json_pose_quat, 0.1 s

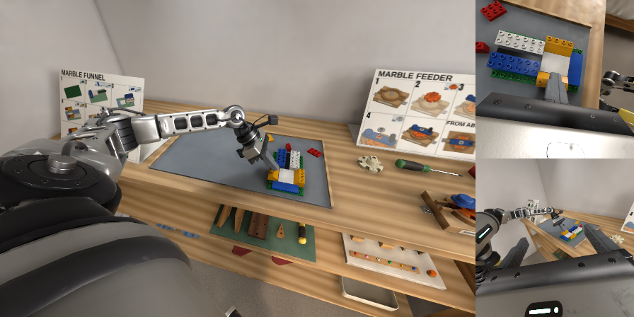R 368 -213 1134, 18 98 -9, 98 -18 2, 110. L 490 254 853, 31 -58 -75, -89 -46 -1, 0. Base. Head 43 40. Camera 100 56 1239, 56 52 -64, 68 -74 0
{"right": {"position": [0.368, -0.213, 1.134], "rotation": [0.427, -0.564, -0.478, -0.520], "gripper": 0.110}, "left": {"position": [0.490, 0.254, 0.853], "rotation": [0.179, 0.800, -0.488, 0.301], "gripper": 0.000}, "base": [0.000, 0.000, 0.000], "head": [0.744, 0.701]}

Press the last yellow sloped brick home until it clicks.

{"right": {"position": [0.370, -0.212, 1.134], "rotation": [0.427, -0.565, -0.478, -0.519]}, "left": {"position": [0.488, 0.254, 0.844], "rotation": [0.179, 0.803, -0.488, 0.293]}, "head": [0.742, 0.700]}
